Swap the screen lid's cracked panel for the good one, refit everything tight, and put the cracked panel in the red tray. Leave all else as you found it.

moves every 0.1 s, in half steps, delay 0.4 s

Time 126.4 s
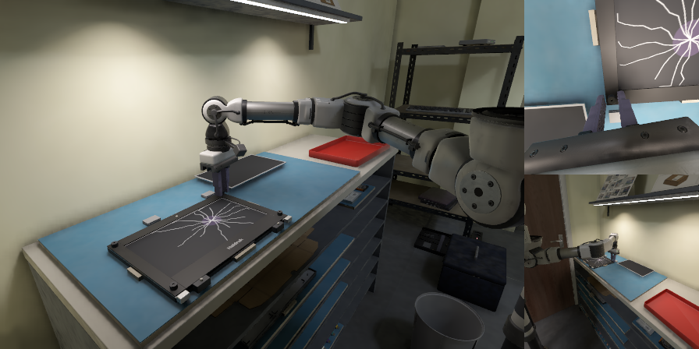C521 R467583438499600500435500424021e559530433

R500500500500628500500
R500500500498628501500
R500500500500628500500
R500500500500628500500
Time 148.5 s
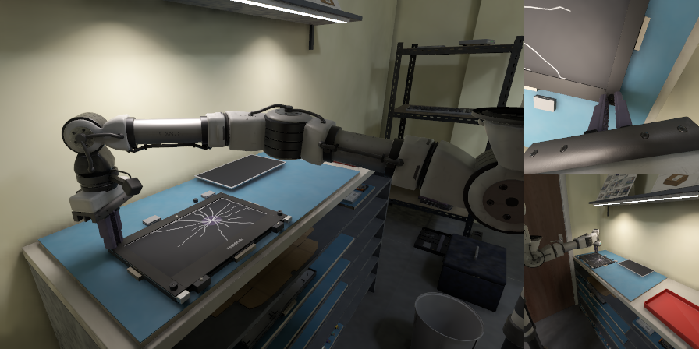C521 R421583375499600500483500401012e510531393

R500500500500596500500
R500500500500622500500
R500502500500626500500
R500500500498628501500
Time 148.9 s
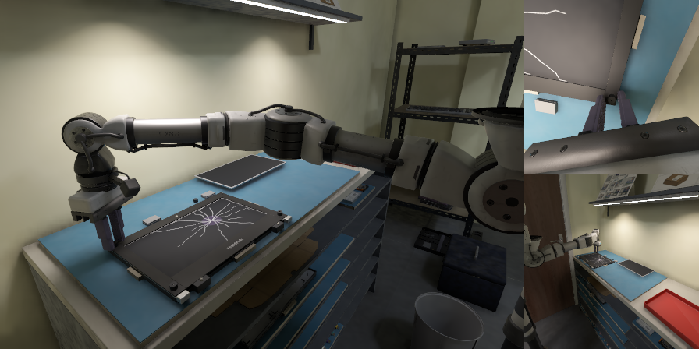C521 R421583375499600500468500405022e510531393

R500500500498628501500
R500500500500628500500
R500500500500628500500
R500500500500628500500
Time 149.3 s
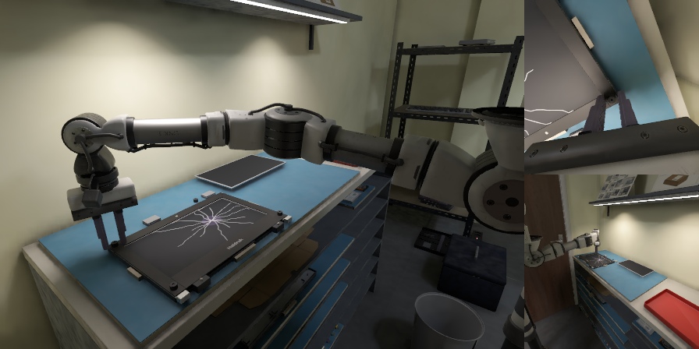C521 R421583375499600500407499463022e510530392

R500500500500628500500
R500500500500626500500
R500500500500626500500
R500500500500628500500
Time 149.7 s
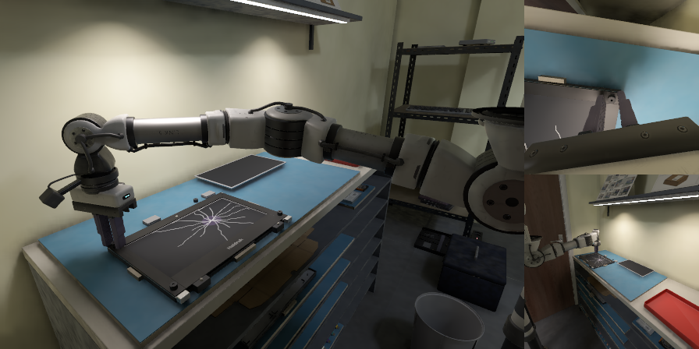C521 R421583375499600500419500558022e511529393

R500500500500628500500
R500500500500628500500
R500500500500628500500
R500500500500628500500
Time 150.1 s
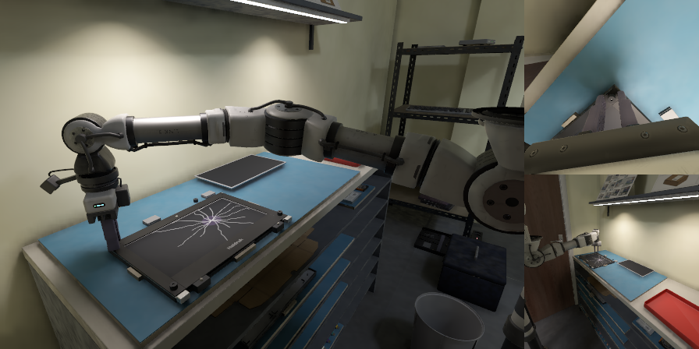C521 R421583375499600500483500598022e511528392

R500500500500626500500
R500500500500626500500
R500500500500628500500
R500500500500628500500
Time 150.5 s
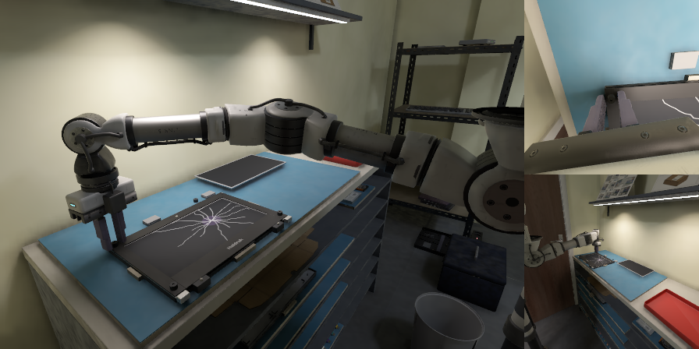C521 R421583375499600500566500575022e511527392

R500500500500628500500
R500500500500628500500
R500500500500620500500e500488496
R500498500500578500500
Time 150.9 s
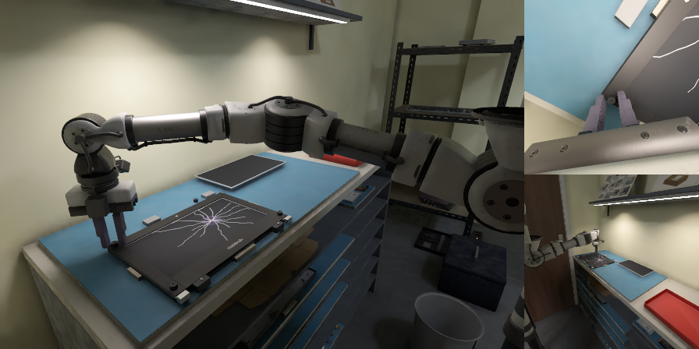C521 R421583375499600500600501496022e511526392

R500500500500532500500
hold
hold
hold
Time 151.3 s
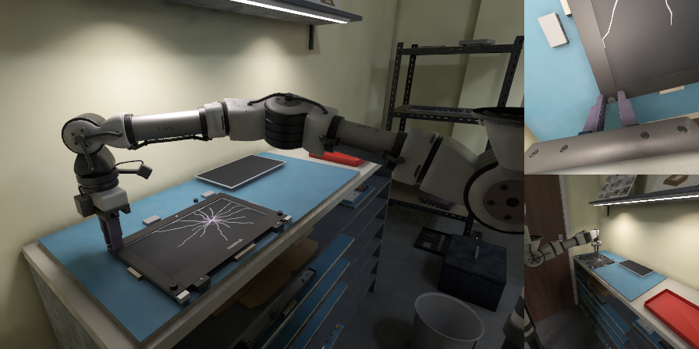C521 R421583375499600500568500426022e511524391

R500500500500498500486
R500500500500496500500
R500500500500494500500
R500500500500486500500
R500500500500446500500
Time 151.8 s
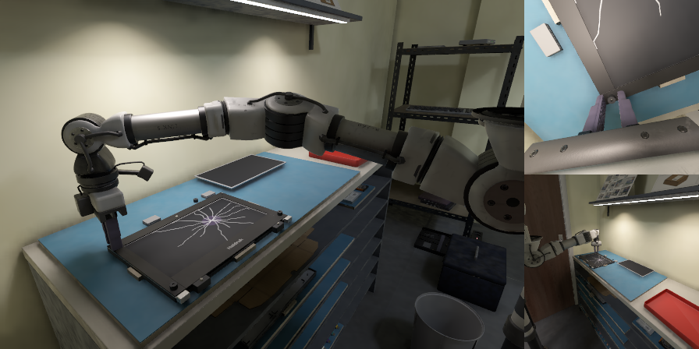C521 R421583375499600500568500427022e511524391

R500500500500404500500
R500500500500378500495
R500500500500374500500
R500500500500372500500
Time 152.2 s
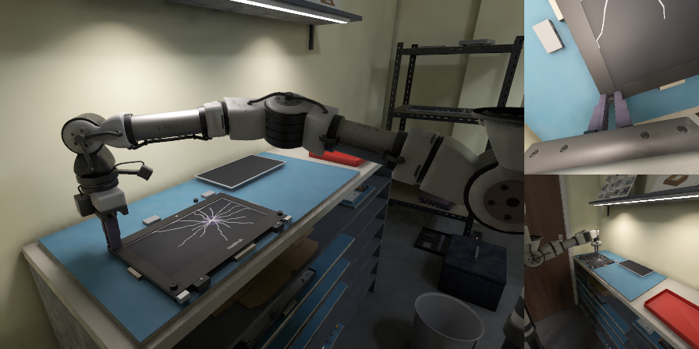C521 R421583375499600500579500438012e511524391

R500500500500372500500
R500500500500372500500
R500500500500372500500
R500500500500372500500
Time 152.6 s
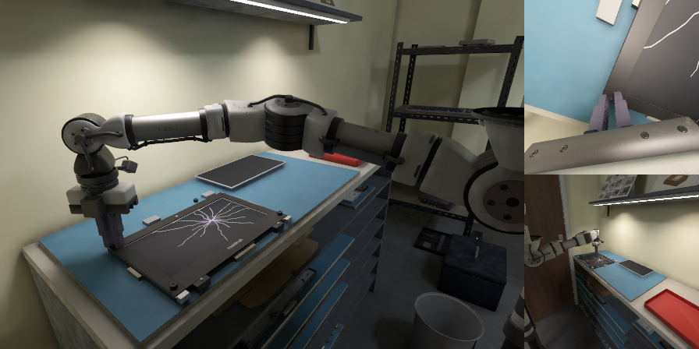C521 R421583375499600500598501519012e511526392

R500500500500372500500
R500500500500374500500
R500500500500374500500
R500500500500372500500
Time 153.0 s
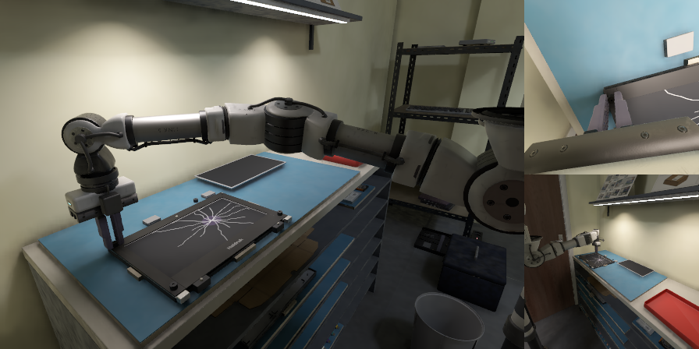C521 R421583375499600500536501593012e510527392

R500500500500372500500
R500500500500372500500
R500500500500372500500
R500500500500372500500
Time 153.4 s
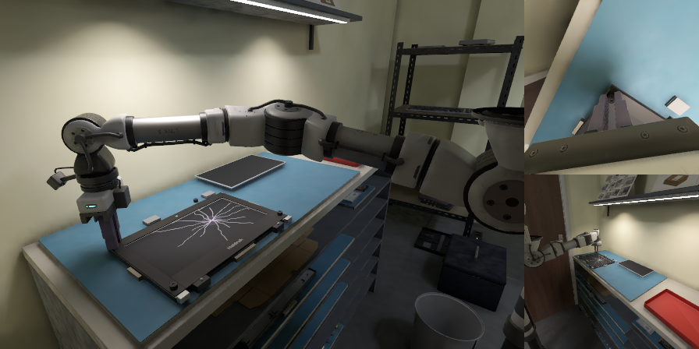C521 R421583375499600500461500592012e510528392

R500500500500372500500
R500500500500372500500
R500500500500372500500
R500500500500374500500
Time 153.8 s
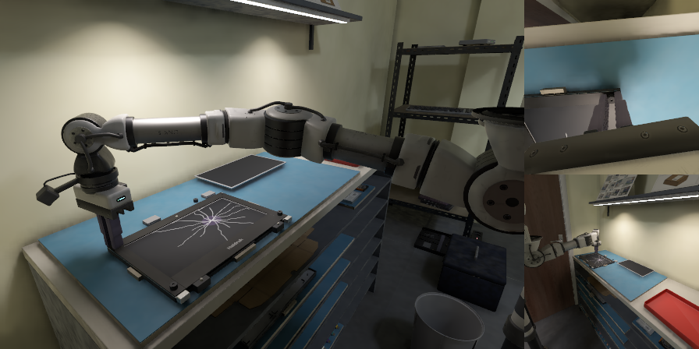C521 R421583375500600500404500527012e510530392

R500500500500374500500
R500500500500372500500
R500500500500380500500
R500500500500422500500
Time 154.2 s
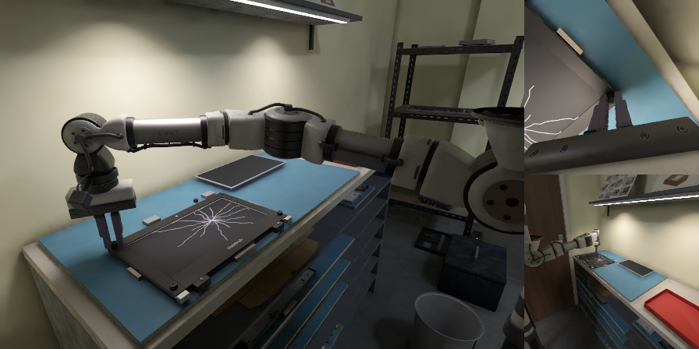C521 R421583375500600500418500442012e510530392

R500500500500468500500
hold
hold
R500500500500502500510
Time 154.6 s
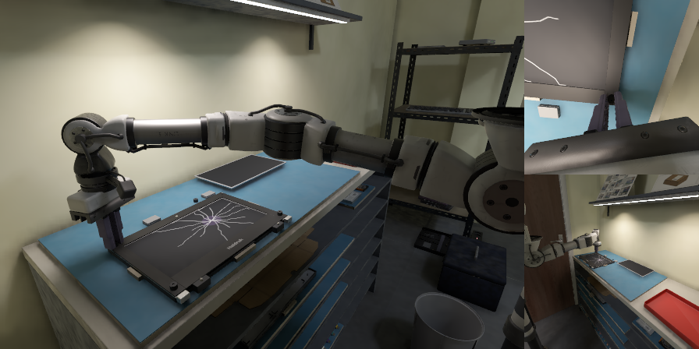C521 R421583375500600500483500401012e510531392

R500500500500504500500
R500500500500506500500
R500500500500514500500
R500500500500554500500
R500500500500596500500
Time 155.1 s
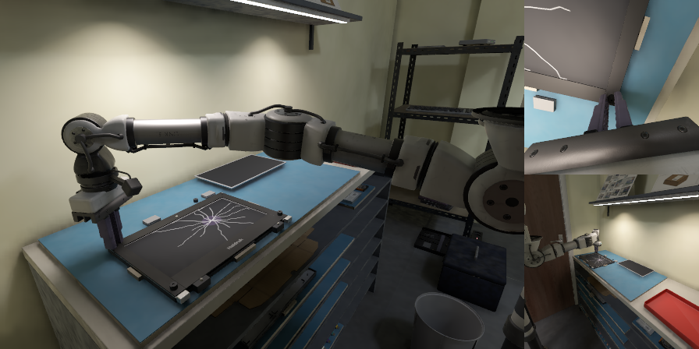C521 R421583375500600500483500401012e510531392

R500500500500622500500
R500500500500626500500
R500500500498628501500
R500500500498628501500
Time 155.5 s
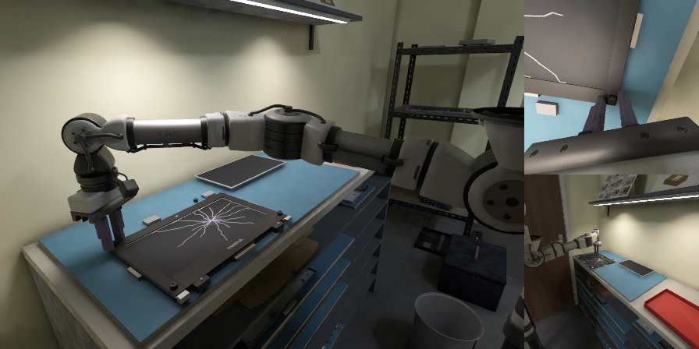C521 R421583375500600500459500409022e510531392

R500500500500628500500
R500500500500626500500
R500500500500626500500
R500498500500628500500
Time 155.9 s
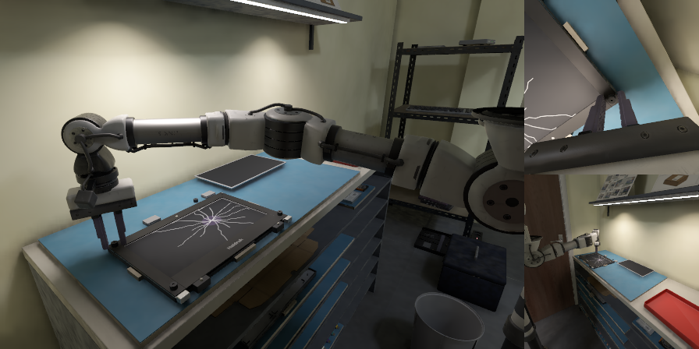C521 R421583375499600499401499484022e510530393

R500498500500628500500
R500500500500628500500
R500502500500628500500
R500500500500628500500
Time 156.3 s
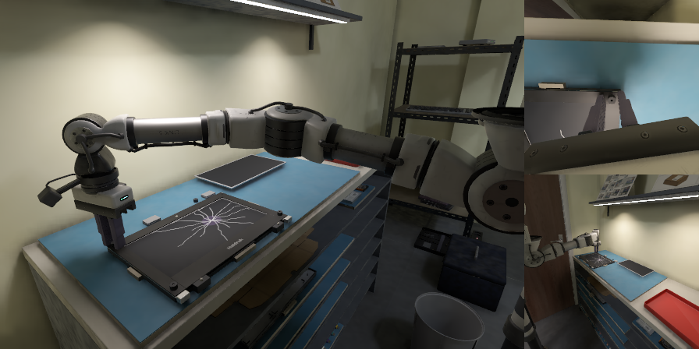C521 R421583375499600500425500567022e511529392

R500500500500628500500
R500500500500628500500
R500500500500628500500
R500500500500626500500
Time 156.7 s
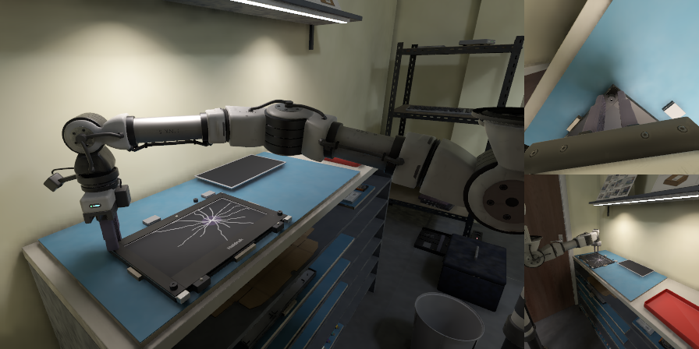C521 R421583375499600500494500600022e511528392

R500500500500626500500
R500500500500628500500
R500500500500628500500
R500500500498628501500
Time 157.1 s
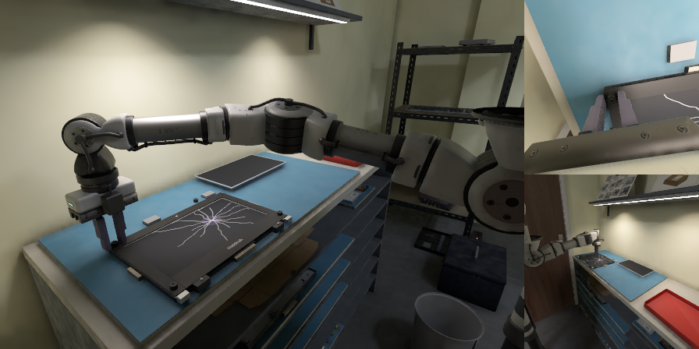C521 R421583375499600500574501567022e511527392

R500500500500628500500
R500500500500620500500
R500500500500578500500
R501500502
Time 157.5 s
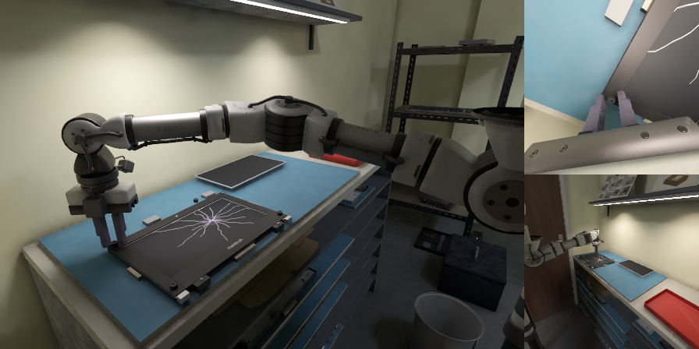C521 R421583375499600500599501485022e511525392

hold
hold
R499500498500498500486
R500500500500496500500
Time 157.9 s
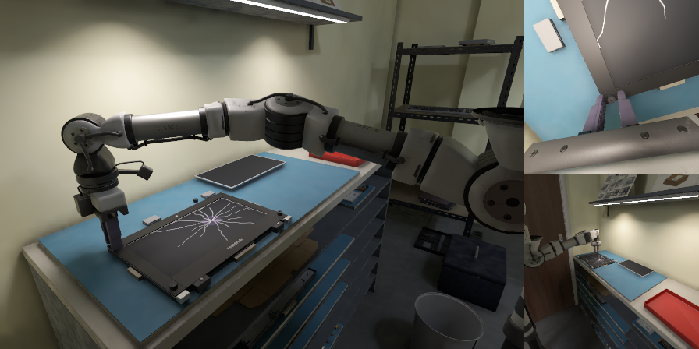C521 R421583376499600500567501426022e511524391

R500500500500494500500
R500500500500486500500
R500500500500448500500
R500500500500404500500
R500500500500378500500
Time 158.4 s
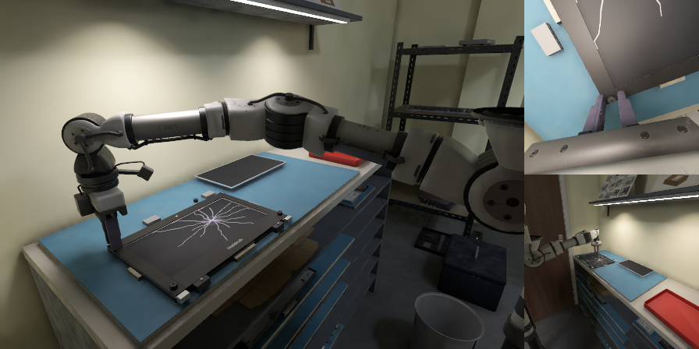C521 R421583376499600500569501428015e511524391

R500500500500372500496
R500500500500372500500
R500500500500372500500
R500500500500372500500
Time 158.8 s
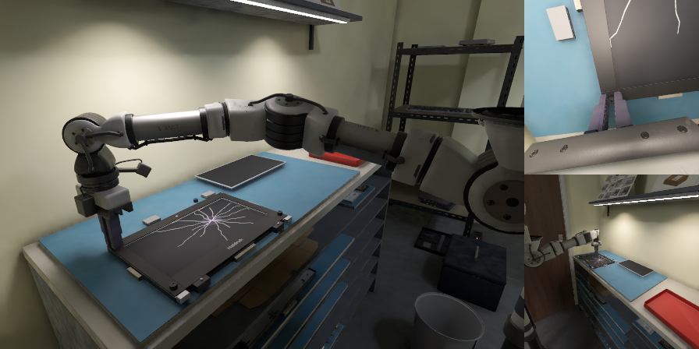C521 R421583376499600500594501465011e511525392

R500500500500372500500
R502500499500374500500
R502500499500374500500
R502500499500372500500
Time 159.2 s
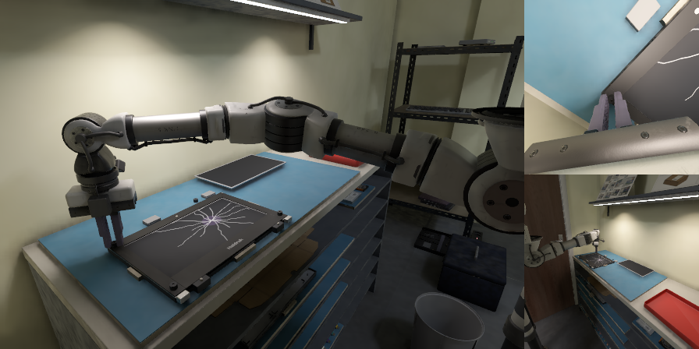C521 R421583376499600499586501551011e511527392

R500500500500372500500
R500500500500372500500
R500500500500372500500
R500500500500372500500
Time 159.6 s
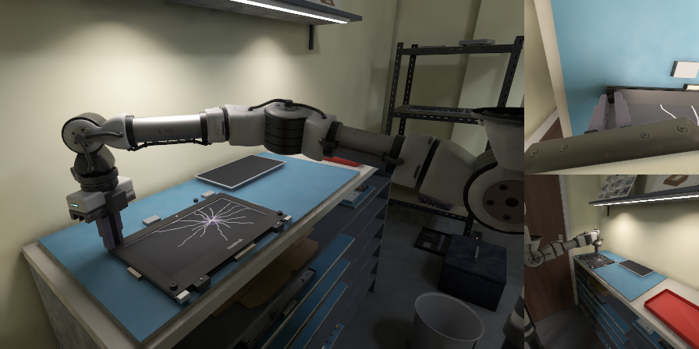C521 R421583375499600499515501599011e510528392

R500500500500372500500
R500500500500372500500
R500500500500372500500
R500500500500374500500
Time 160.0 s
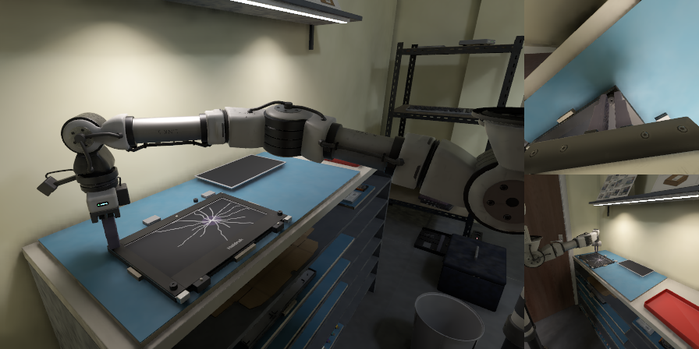C521 R421583375500600499432500574011e510529392

R500500500500374500500
R500500500500372500500
R500500500498372501500
R500500500498372501500
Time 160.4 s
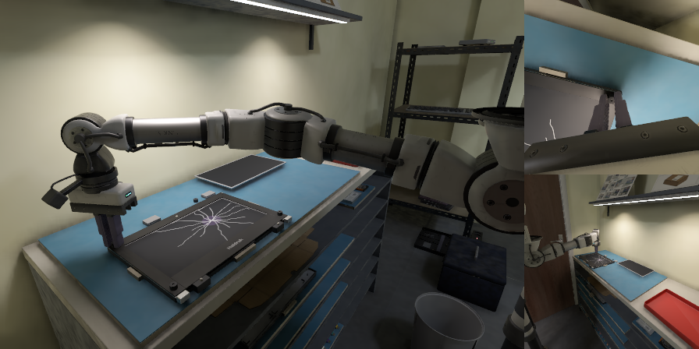C521 R421583375500600500401500483011e510530392

R498500501500380500500
R498500501501422502500
R498500501501468502500
hold
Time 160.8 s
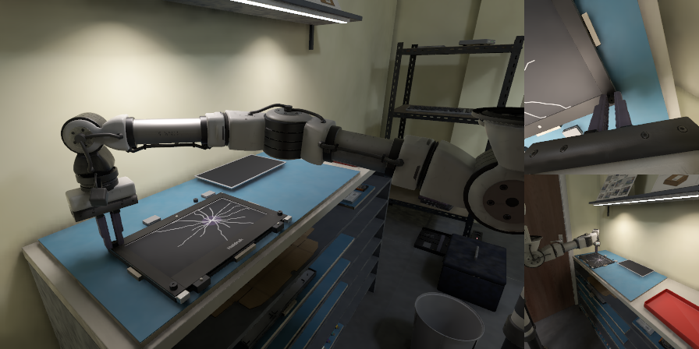C521 R421583375500600499451499413011e510531392

R500500500500500500500
hold
R500500500500502500510
R500500500500504500500
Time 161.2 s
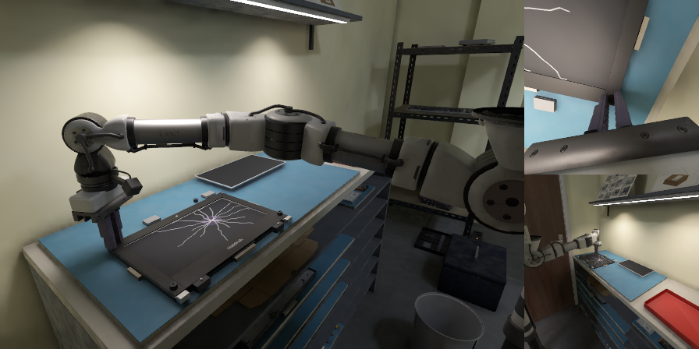C521 R421583375499600500484499401011e510531393

R500500500500506500500
R500500500500506500500
R500500500500530500500
R500500500500576500500
R500500500500612500500
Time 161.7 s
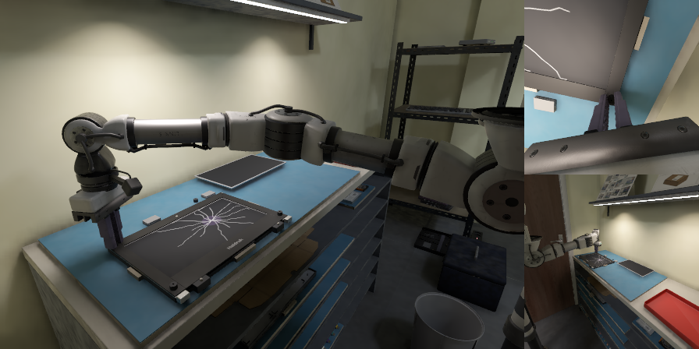C521 R421583375499600500482499402021e510531393

R500500500500626500500
R500502500500628500500
R500502500500628500500
R500500500500628500500
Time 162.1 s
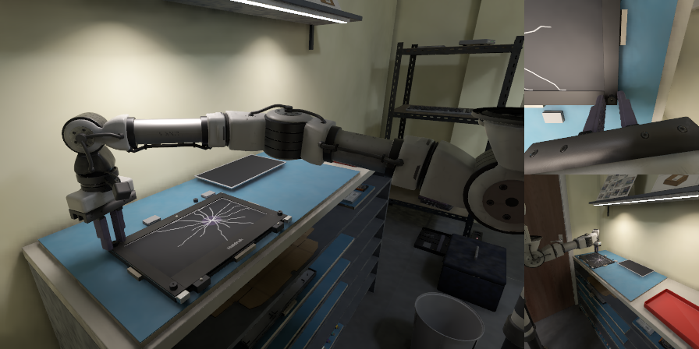C521 R421583375499600500441499419021e510531393

R500498500500628500500
R500500500500628500500
R500500500500626500500
R500500500500626500500
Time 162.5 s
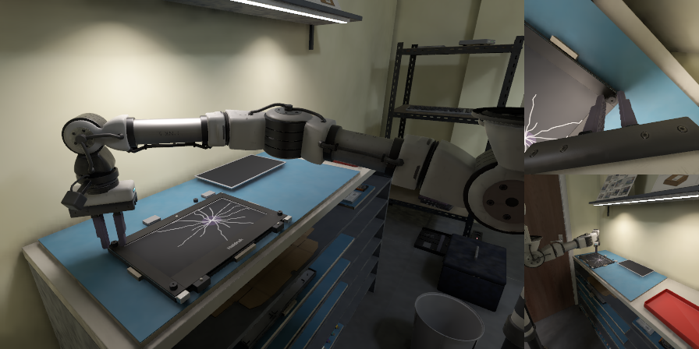C521 R421583375500600500400500495021e510530392

R500500500500628500500
R500500500500628500500
R500500500500628500500
R500500500500628500500
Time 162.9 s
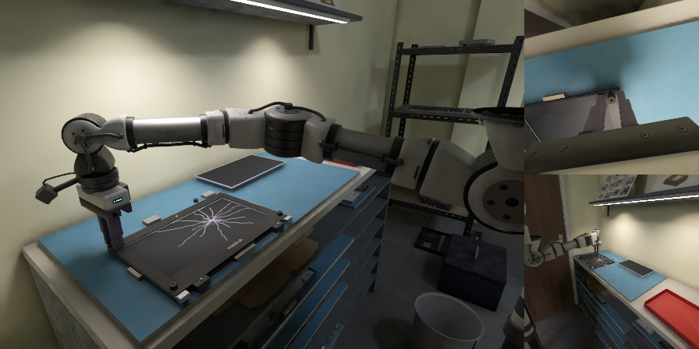C521 R421583375500600500442500581021e510529392

R500500500500628500500
R500500500500626500500
R500500500500626500500
R500500500500628500500
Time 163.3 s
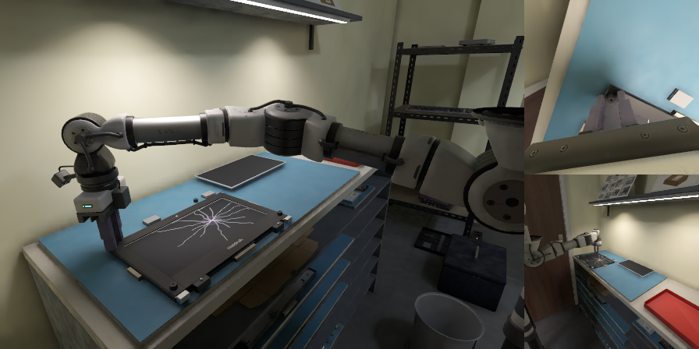C521 R421583376500600500516500599021e510528392

R500500500500628500500
R500500500500628500500
R500500500500628500500e500484496
R500500500500628500500
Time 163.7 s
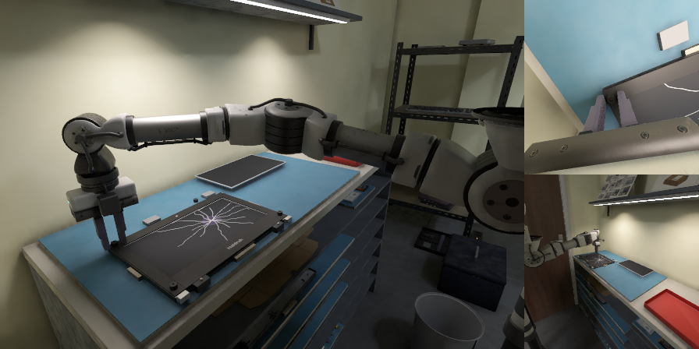C521 R421583375499600499592501540021e511527392

R500500500500626500500
R500500500499600498500
R500500500499554498500
hold
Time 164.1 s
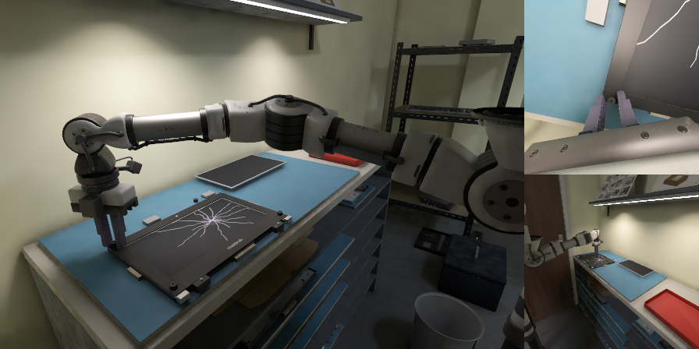C521 R421583375499600500589501454021e511524391

hold
R500500500
R500500500500500500486
R500500500500498500500
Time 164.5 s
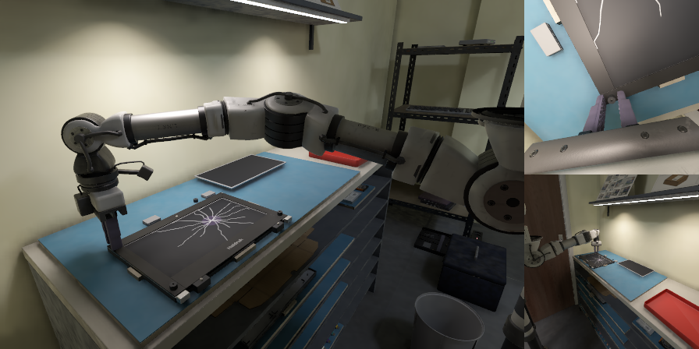C521 R421583375500600499567500426021e511524391

R500500500500496500500
R500500500500494500500
R500500500500486500500
R500500500500446500500
R500500500501404502500
R500500500501378502496
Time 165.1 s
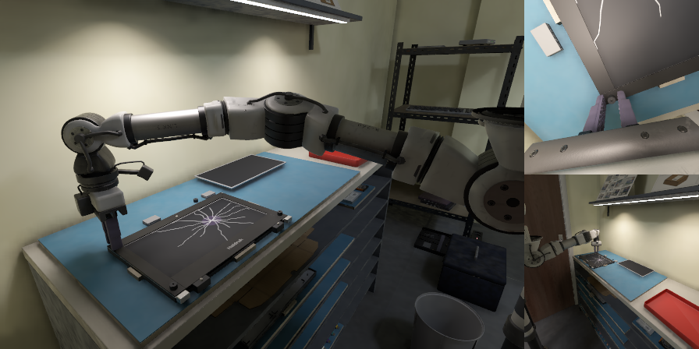C521 R421583375500600499569500427016e511524391

R500500500500374500500
R500500500500372500500
R500500500500372500500
R500500500500372500500
